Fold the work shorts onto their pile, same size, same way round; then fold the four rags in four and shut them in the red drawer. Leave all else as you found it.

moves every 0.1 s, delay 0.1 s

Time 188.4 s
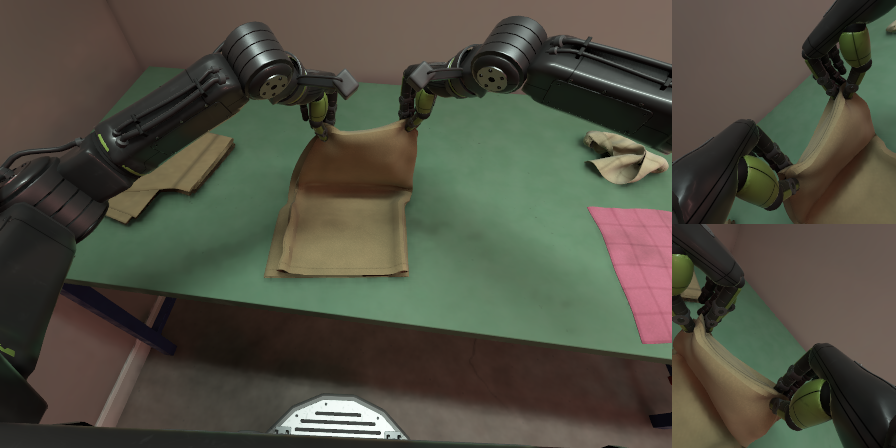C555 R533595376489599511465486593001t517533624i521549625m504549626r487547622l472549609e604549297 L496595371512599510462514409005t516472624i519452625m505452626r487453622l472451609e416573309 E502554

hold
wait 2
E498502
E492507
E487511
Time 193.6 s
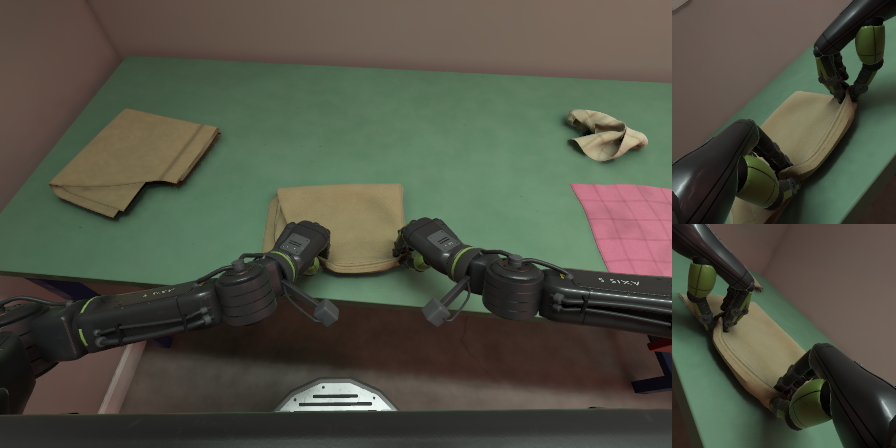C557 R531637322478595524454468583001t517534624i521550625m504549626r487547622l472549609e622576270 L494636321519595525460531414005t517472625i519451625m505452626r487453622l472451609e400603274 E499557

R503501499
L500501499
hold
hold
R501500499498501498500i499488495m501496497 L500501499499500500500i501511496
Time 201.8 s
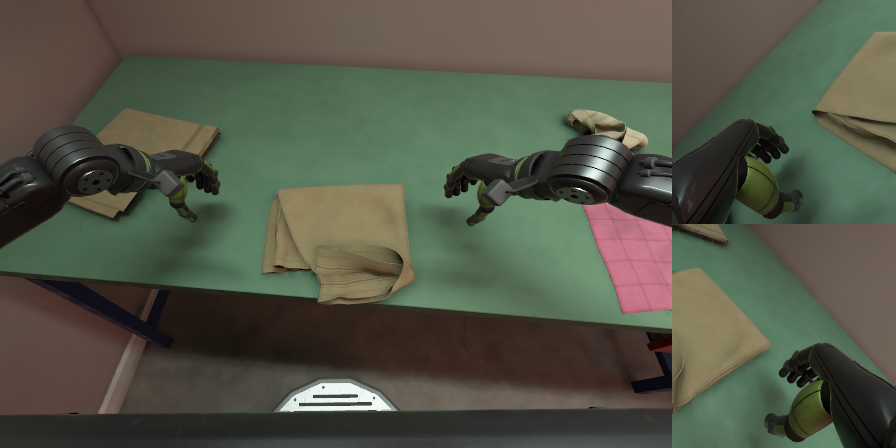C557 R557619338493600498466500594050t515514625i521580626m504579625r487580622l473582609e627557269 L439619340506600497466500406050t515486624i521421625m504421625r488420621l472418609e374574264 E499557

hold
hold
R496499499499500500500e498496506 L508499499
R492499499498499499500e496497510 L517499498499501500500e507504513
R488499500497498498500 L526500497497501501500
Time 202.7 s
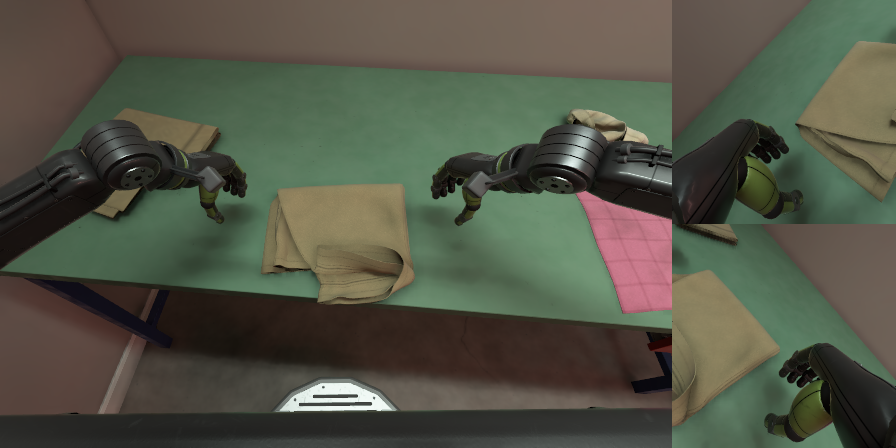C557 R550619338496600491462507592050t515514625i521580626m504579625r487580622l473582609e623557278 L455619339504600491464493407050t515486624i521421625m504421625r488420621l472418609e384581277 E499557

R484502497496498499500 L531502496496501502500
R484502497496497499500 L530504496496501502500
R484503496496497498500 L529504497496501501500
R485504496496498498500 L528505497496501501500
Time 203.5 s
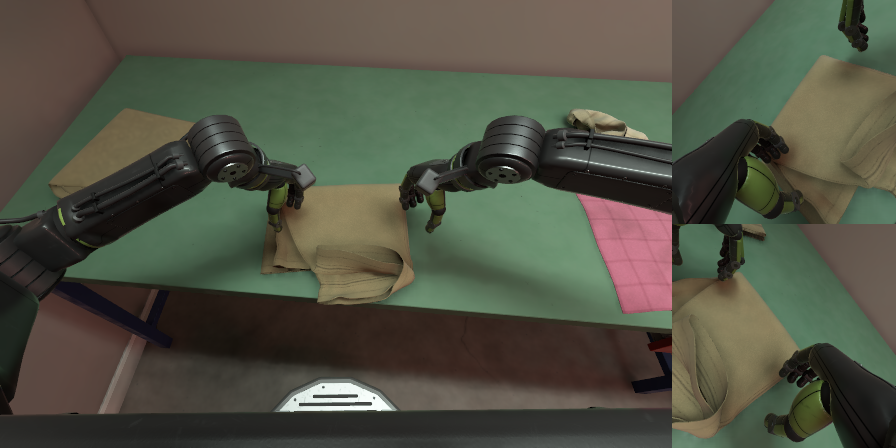C557 R537623334502598480456519588050t515514625i521580626m504579625r487580622l473582609e614559290 L480624336498598479462480409050t515486624i521421625m504421625r488420621l472418609e404589293 E499557

R484511488 L521510488
R484514484e492507507 L520513482
R485516482 L518515478
R488514485 L514513481
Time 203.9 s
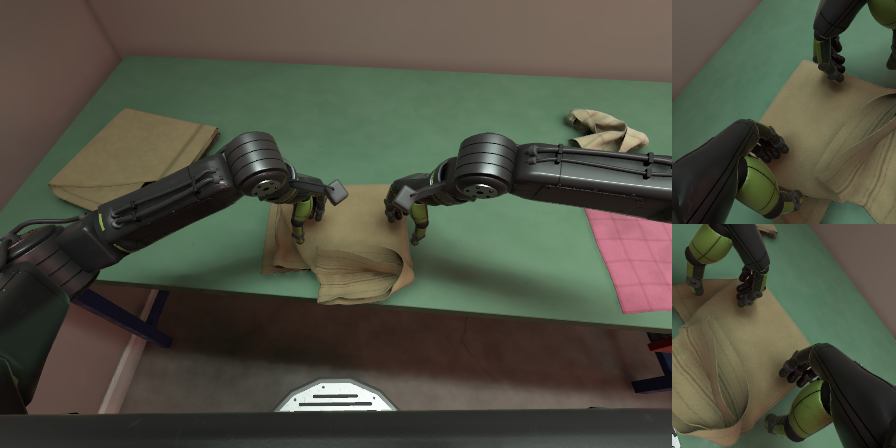C557 R530629329503598479456520587050t515514625i521580626m504579625r487580622l473582609e610563293 L489629330498598478462479410050t515486624i521421625m504421625r488420621l472418609e410594293 E499557

R491511489 L509509486
R495505493 L504504492
R498501497 L501501497
hold
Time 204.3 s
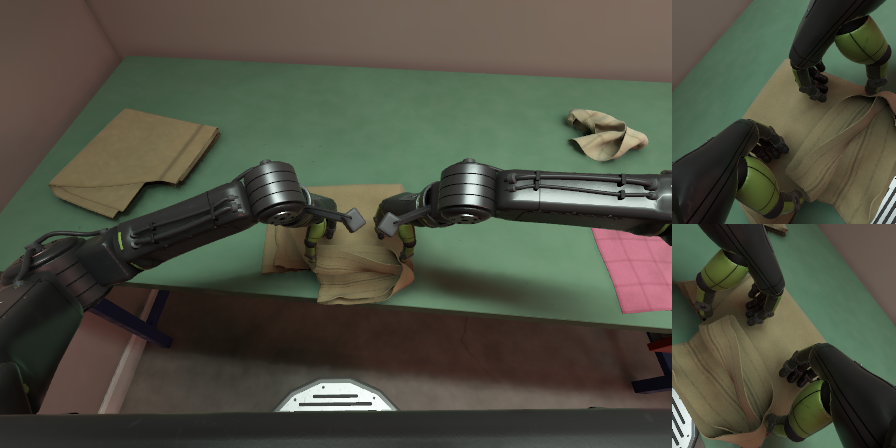C557 R527633325503598479456520587050t515514625i521580626m504579625r487580622l473582609e609565294 L493633325498598478462479410050t515486624i521421625m504421625r488420621l472418609e412596292 E499557

hold
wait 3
L498498500
hold
L499499499
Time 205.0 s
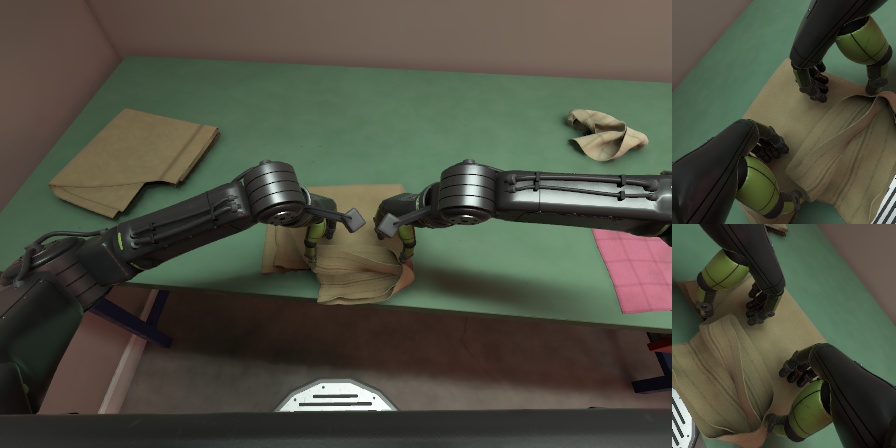C557 R527633325503598479456520587050t515514625i521580626m504579625r487580622l473582609e609565294 L493633326499598478462479410050t515486624i521421625m504421625r488420621l472418609e412596292 E499557

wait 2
R500499496500499500500 L500499496
R500499493 L500499492500501500500
R500499489500499500500 L499499488500502500500
R500499486500498500500 L499499486500502500500
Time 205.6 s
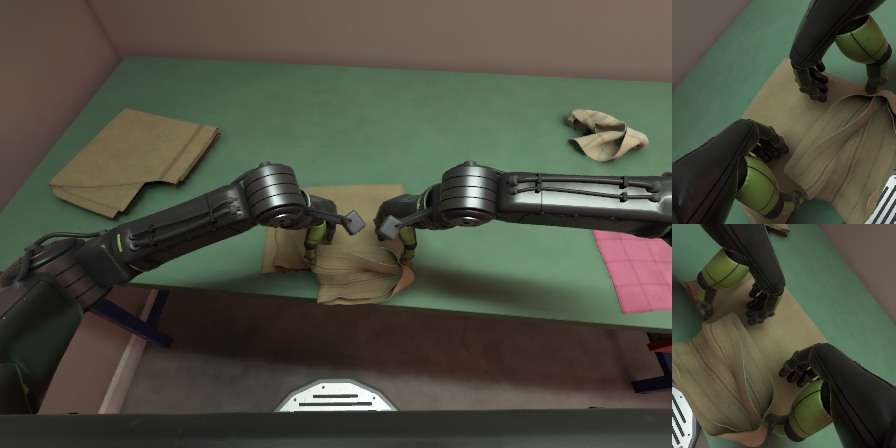C557 R528633324503598479455520587050t515514625i521580626m504579625r487580622l473582609e610565293 L493633323498598478461479410050t515486624i521421625m504421625r488420621l472418609e411596291 E499557

R501500486500498500500 L500500485500502500500
R501500486500498500500 L500500484500502500500e497500499
R501500486500498500500 L500500484
R500499486500498500500 L500500485500502500500
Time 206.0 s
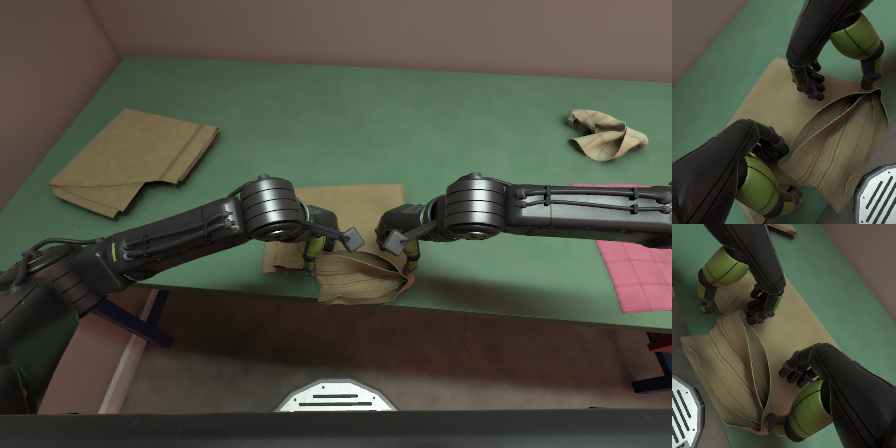C557 R528633318503598479452520585050t515514625i521580626m504579625r487580622l473582609e612566291 L493633317498598478459479411050t515486624i521421625m504421625r488420621l472418609e410597290 E499557

R500499486500498500500 L500500485
R500500486500498499500 L500500484500502501500
R500500485 L500500484
R500500486e502499498 L500500485500501500500
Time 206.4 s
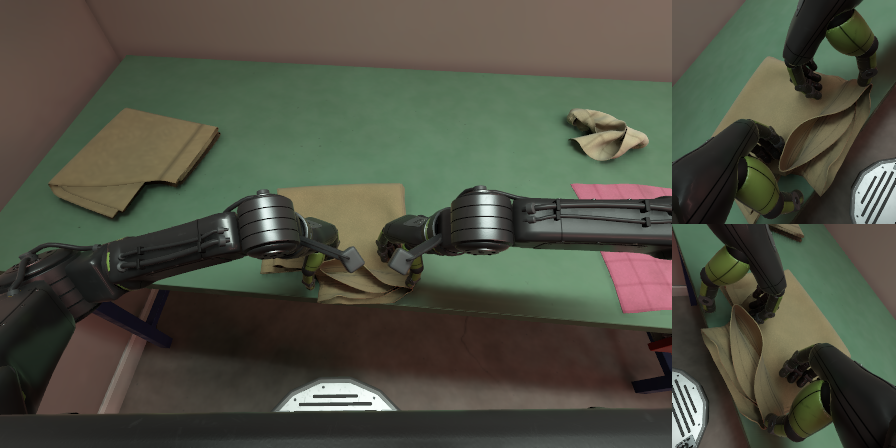C557 R528633312505598479450521584050t515514625i521580626m504579625r487580622l473582609e613567289 L493633311496598478456479413050t515486624i521421625m504421625r488420621l472418609e409598289 E499557

R500501486 L500501485
R500501487 L500501485
R500501486 L500501485
R500501486 L500501485
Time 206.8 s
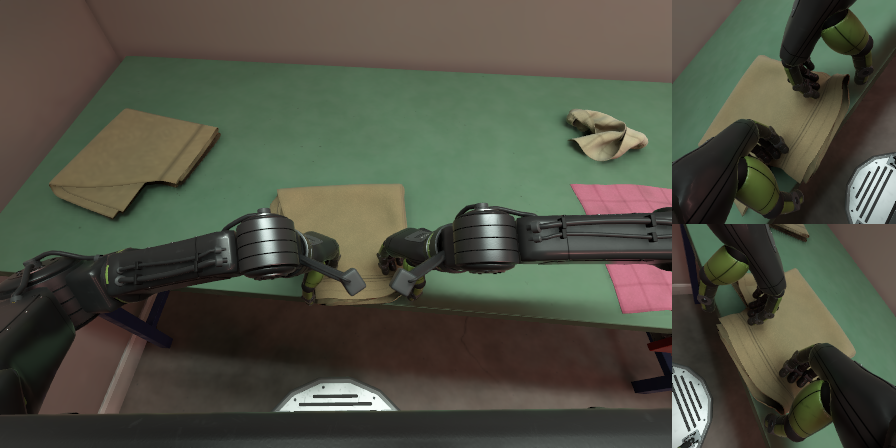C557 R529634306505598479450521584050t515514625i521580626m504579625r487580622l473582609e614567288 L493634305497598479456479413050t515486624i521421625m504421625r488420621l472418609e409600287 E499557

R500502486 L500502484
R500501487 L500502485
R500501490 L501501487
R500501492 L501501491
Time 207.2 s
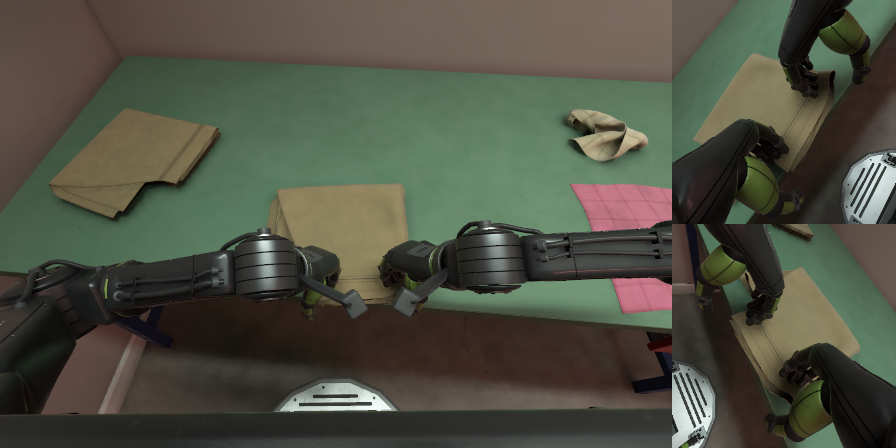C557 R529635301505598479450521584050t515514625i521580626m504579625r487580622l473582609e614569287 L493635299497598478456479413051t515486624i521421625m504421625r488420621l472418609e409602285 E499557

L500500495
hold
R499499499
hold
hold
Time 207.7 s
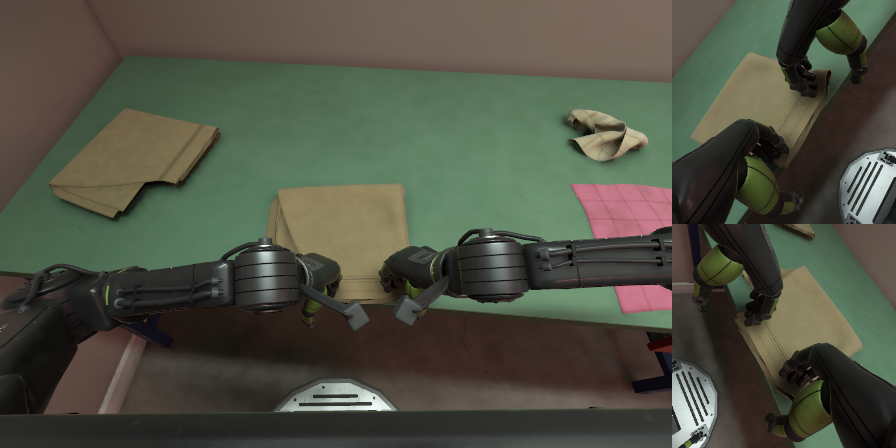C557 R529635300505598479450521584050t515514625i521580626m504579625r487580622l473582609e614570286 L493635297497598478456479413051t515486624i521421625m504421625r488420621l472418609e410602285 E499557

R502492504 L498492503
R504485510500501500500 L497485508
R506479518500502500500 L495479515
R506478523500503500500 L494478520
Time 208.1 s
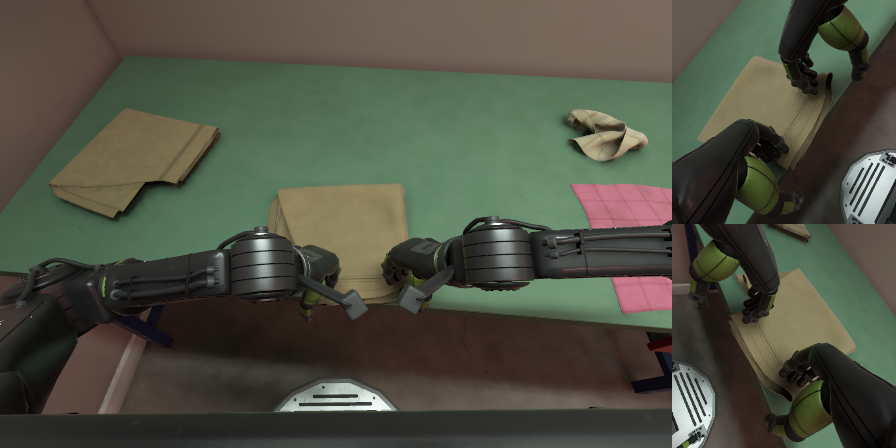C557 R530631303504598479451521584050t515514625i521580626m504579625r487580622l473582609e615567286 L493631299497598478456479413051t515486624i521421625m504421625r488420621l472418609e409601286 E499557

R505485526501504501500e501486502 L493485523501499499500
R503494528502504501500 L492494525502498499500
R502498529502504501500 L491499526502497499500
R501499529502505501500 L492499527502497499500e493492503
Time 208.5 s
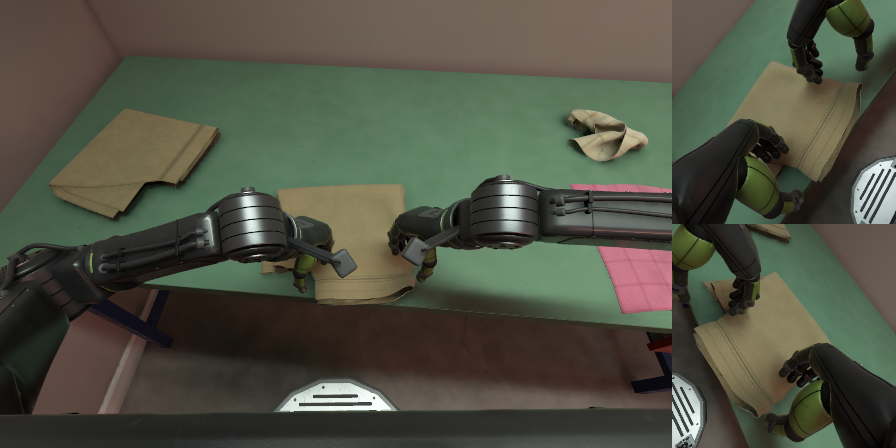C557 R532627317502598480456519588050t515514625i521580626m504579625r487580622l473582609e616562287 L489626312498598480458481411051t515486624i521421625m504421625r488420621l472418609e407596289 E499557

R500499530503505501500 L493499529503497499500e494492504
R500499530503505500500 L492499530503496499500
R500499531503505500500 L492499531503496499500
R499499533503505501500 L492499532503497499500
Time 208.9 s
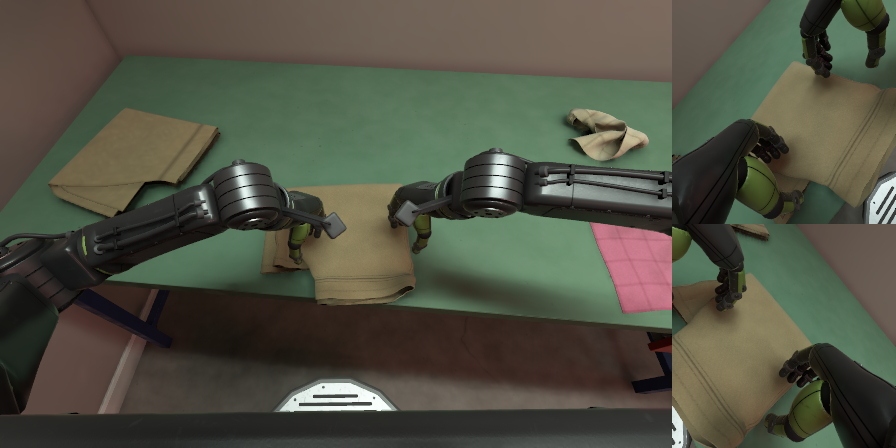C557 R532626331500599484463515592050t515514625i521580626m504579625r487580622l473582609e613562290 L486626326500599484463485409051t515486624i521421625m504421625r488420621l472418609e405593290 E499557

R497499534502505501500 L492499534503497499500
R496499534502505501500e488499513 L491499536502497499500
R495499535503505501500e486499514 L492499537502497499500
R494500536503505501500e485501514 L492500538503497499500
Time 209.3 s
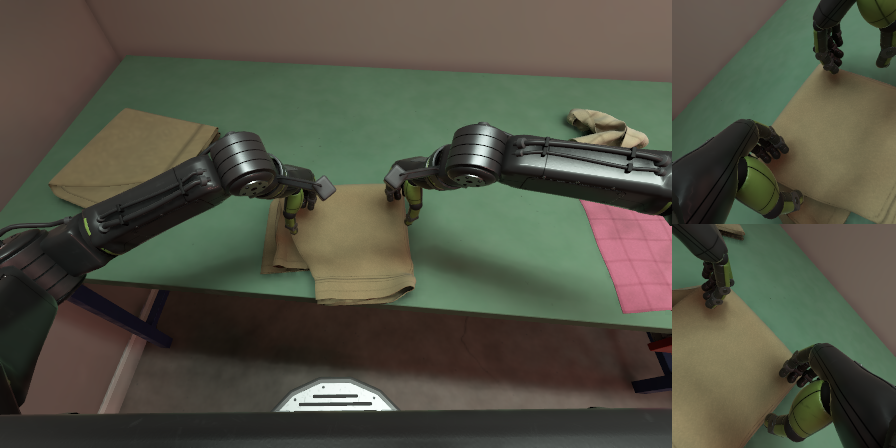C557 R531627344497599486469512594050t515514625i521580626m504579625r487580622l473582609e609562294 L483626340502599486466487407051t515486624i521421625m504421625r488420621l472418609e405591292 E499557

R493501536503505501500 L491500540503496499500
R492500536503504501500 L491500540503496498500
R492500530502504501500 L493500533503497499500
R494500522502503501500 L495500523
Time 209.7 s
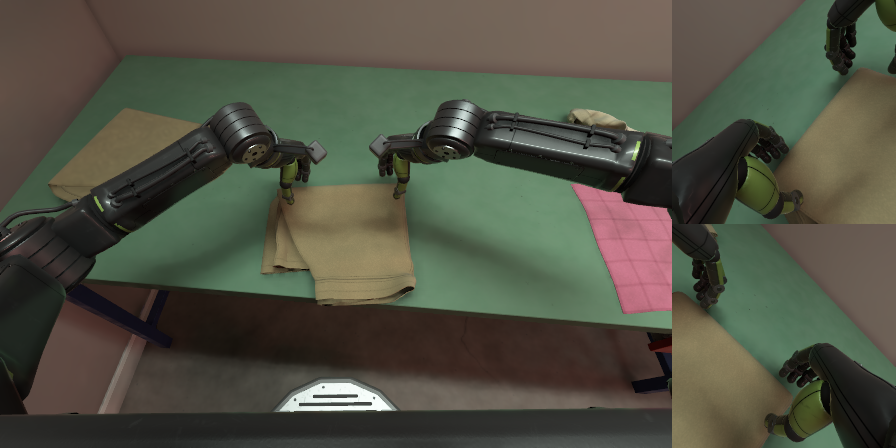C557 R528627362495599490476508597050t515514625i521580626m504579625r487580622l473582609e600564302 L480627359504599490471492405051t515486624i521421625m504421625r488420621l472418609e409589296 E499557

R497499510 L498499512
R499498502 L500499502501500499500
hold
hold
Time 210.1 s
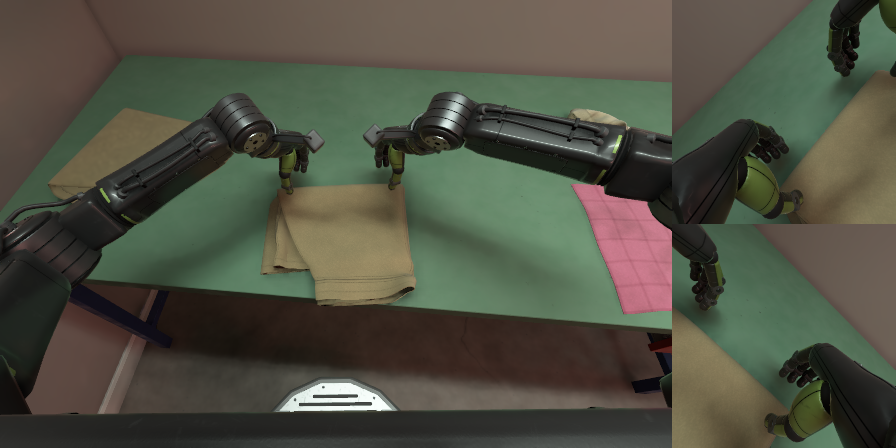C557 R527627365494599491477507597050t515514625i521580626m504579625r487580622l473582609e598564303 L479627362505599491471493404051t515486624i521421625m504421625r488420621l472418609e410588296 E499557

R500502499500501499500 L500501500
R500505500499502499500 L500504501499501501500
R499507500499502500500 L501508501
R499509500499502500500 L501509501499501500500
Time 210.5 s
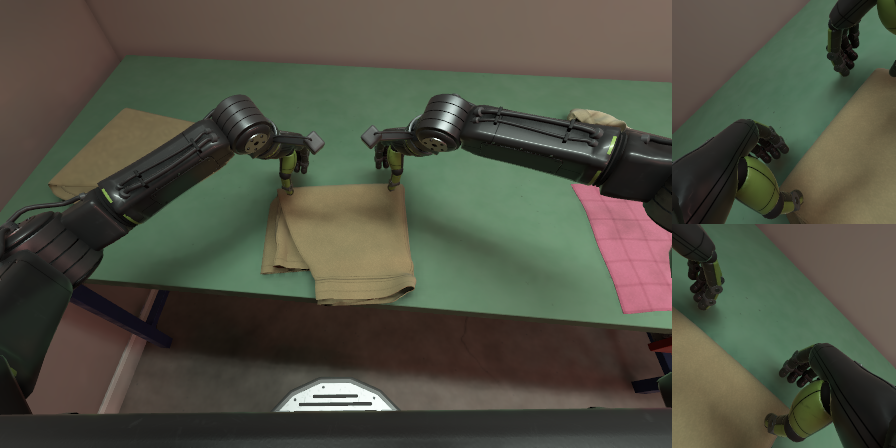C557 R527629365495599491478508597050t515514625i521580626m504579625r487580622l473582609e597565303 L480629363504599490471492405051t515486624i521421625m504421625r488420621l472418609e410589296 E499557

R499510500498502500500 L501510500498502500500
R499511500498503500500 L501510500498502501500
R499510500498503499500 L501511500498502501500
R500510500498502499500 L501511500
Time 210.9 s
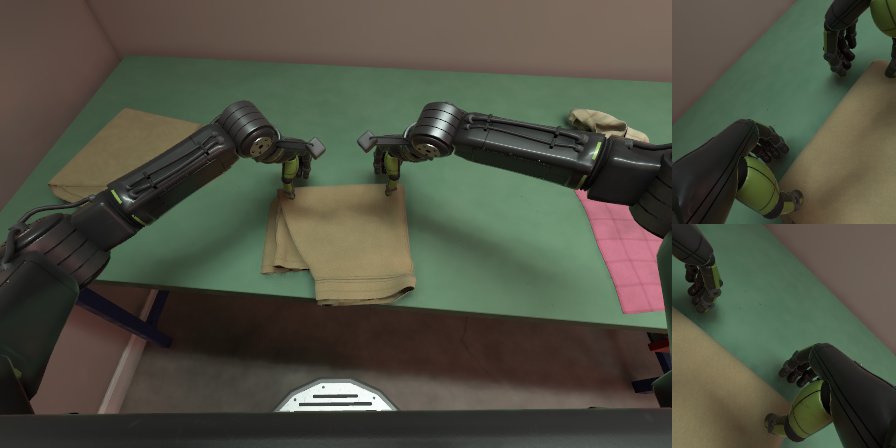C557 R526634366495599488483511598050t515514625i521580626m504579625r487580622l473582609e594568304 L480634363503599487468489406051t515486624i521421625m504421625r488420621l472418609e412590297 E499557

R500510499e496502502 L500510499499501500500e502500501
R500510498 L500509499
R500507499 L499507499
R500506499500501500500 L500506498
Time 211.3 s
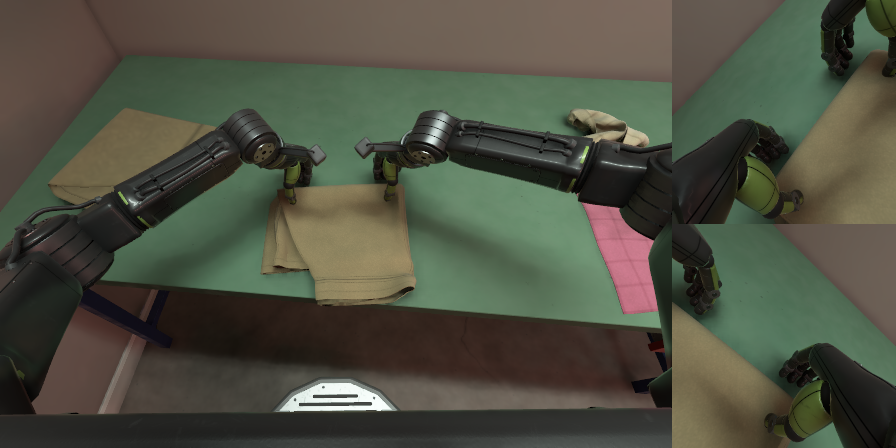C557 R527639366495599487483512598050t515514625i521580626m504579625r487580622l473582609e593569304 L480639363503599486467487406051t515486624i521421625m504421625r488420621l472418609e413591296 E499557

hold
R499500499 Lt500499500
hold
R500499499
hold
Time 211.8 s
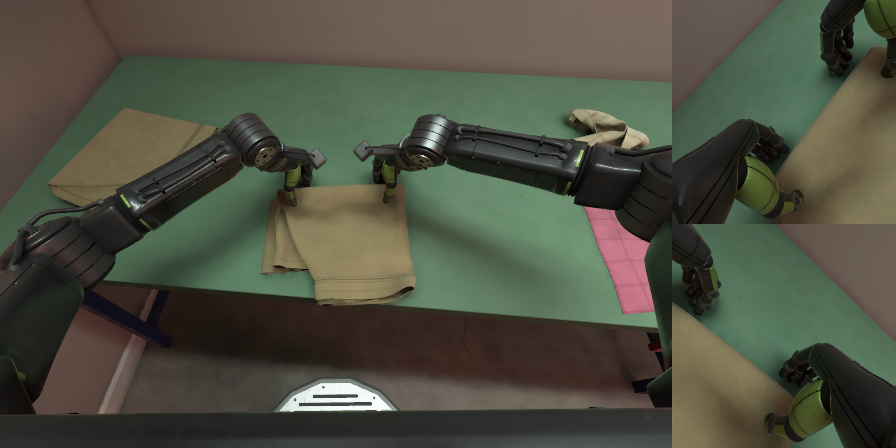C557 R527640366495599487484512598050t515514625i521580626m504579625r487580622l473582609e593570304 L480639363503599486467488406050t515486624i521421625m504421625r488420621l472418609e413591296 E499557

hold
hold
Rt500500499
R501499499
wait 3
R499499498t500505501i500494500m500495500r500495500l500494500 L499500499t500495500i500505500m500505500r500505500l500507500
R500500497 L499501498
